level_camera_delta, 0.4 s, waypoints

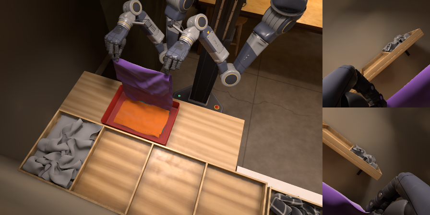R -212 688 611, -24 84 -49, -37 -54 -76, 0, tips 16 37 124, 24 47 125, 6 46 124, -10 43 56, -22 42 51. L 18 679 527, -30 84 -45, 47 54 70, 0, tips 15 -40 124, 23 -43 123, 6 -49 125, -10 -43 56, -22 -41 51. Base. Camera 1092, -1 89 46, 100 1 0

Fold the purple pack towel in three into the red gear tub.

R495518489506500497500t505542475i491479489m498483488r500500500l500500500 L496523489505500497500t506460475i494517491m497521486r500500500l501501501 B500500500
